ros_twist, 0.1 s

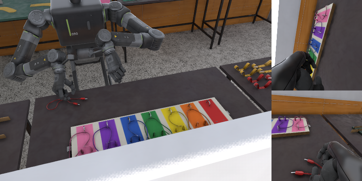R 482 -104 31, 28 42 -86, 84 -54 1, 13, tips 18 27 106, 18 67 107, 7 44 74, -10 40 66, -22 39 60. L 502 160 108, 16 52 -84, -96 29 -1, 14, tips 18 -27 107, 17 -67 108, 7 -43 74, -10 -40 66, -22 -39 60. Base. Camera 1336 15 748, -74 19 -65, 26 97 -1

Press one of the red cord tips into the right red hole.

right_twist: {linear: {x: 0.028, y: -0.004, z: -0.018}, angular: {x: 0.00, y: 0.03, z: 0.00}}
right_gripper: {position: 0.013}
right_thumb: {thumb_x: 0.000, thumb_y: 0.000, thumb_z: 0.000}
right_index: {index_x: 0.000, index_y: 0.000, index_z: 0.000}
right_middle: {middle_x: 0.000, middle_y: 0.000, middle_z: 0.000}
right_ring: {ring_x: 0.000, ring_y: 0.000, ring_z: 0.000}
right_little: {little_x: 0.000, little_y: 0.000, little_z: 0.000}
left_twist: {linear: {x: 0.031, y: -0.004, z: -0.017}, angular: {x: 0.01, y: 0.04, z: 0.00}}
left_gripper: {position: 0.013}
left_thumb: {thumb_x: 0.000, thumb_y: 0.000, thumb_z: 0.000}
left_index: {index_x: 0.000, index_y: 0.000, index_z: 0.000}
left_middle: {middle_x: 0.000, middle_y: 0.000, middle_z: 0.000}
left_ring: {ring_x: 0.000, ring_y: 0.000, ring_z: 0.000}
left_little: {little_x: 0.000, little_y: 0.000, little_z: 0.000}
cmd_vel: {linear: {x: 0.009, y: -0.002}, angular: {z: 0.00}}
